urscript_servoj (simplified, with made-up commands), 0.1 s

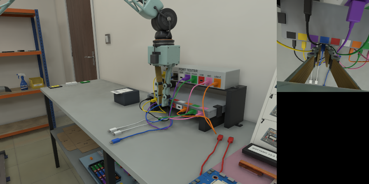R joints 21 43 87 0 51 -21, 831 -316 91, -2 0 -100, 0 -100 0, 15. Torso joints 22. Camera 268 -917 343, 56 79 -25, 81 -59 -4
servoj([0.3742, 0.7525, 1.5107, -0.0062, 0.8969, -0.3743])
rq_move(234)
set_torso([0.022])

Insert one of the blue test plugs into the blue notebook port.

servoj([0.3720, 0.7584, 1.4997, 0.0005, 0.8846, -0.3753])
rq_move(255)
